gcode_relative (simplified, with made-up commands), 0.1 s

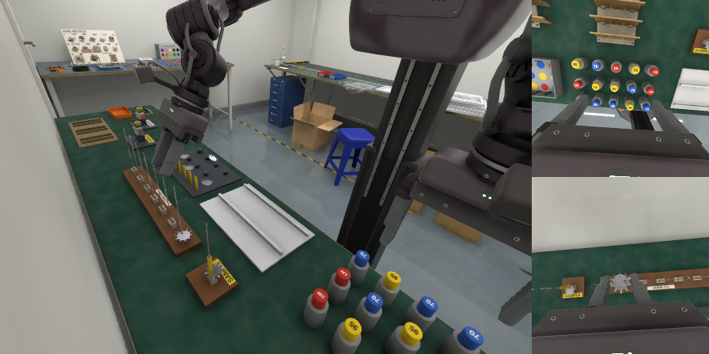R 546 -208 178, 52 0 -85, 0 -100 0, 35. L 407 239 216, 0 0 -100, 0 -100 0, 110. Base. Camera 673 229 430, -57 -61 -54, -75 65 6

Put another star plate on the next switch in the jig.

T1 G91 G1 X-0.2 Y-0.3 Z-4.9 A0.0 B0.0 C0.0 S22.0
